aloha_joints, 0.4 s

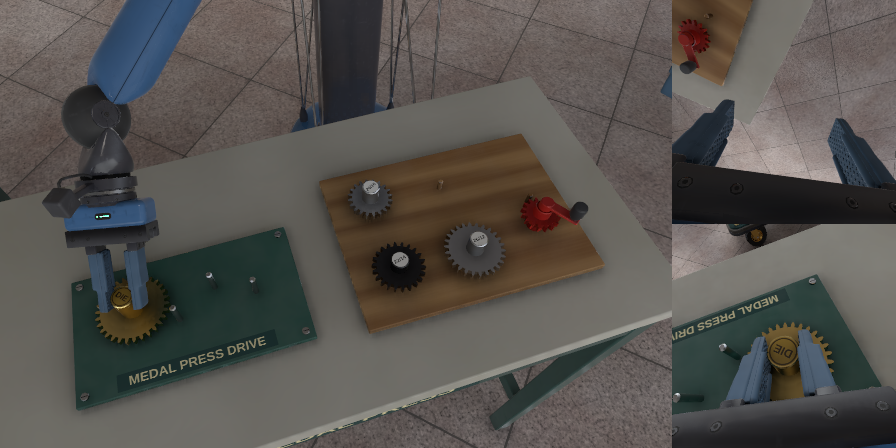R joints 42 18 57 39 -35 127, 574 -555 49, 74 -18 -64, -24 -97 0, 29. L joints -4 26 89 0 -107 19, 606 179 216, 14 -1 -99, -25 97 -5, 94. Torso joints 832. Camera 908 -384 637, -50 17 -85, 33 94 -1
[-0.069, 0.453, 1.558, 0.001, -1.868, 0.330, 1.00, 0.739, 0.313, 0.992, 0.687, -0.613, 2.219, 0.31, 0.832]

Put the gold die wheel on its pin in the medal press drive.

[-0.070, 0.454, 1.555, 0.000, -1.867, 0.331, 1.00, 0.738, 0.319, 0.976, 0.694, -0.606, 2.210, 0.49, 0.832]
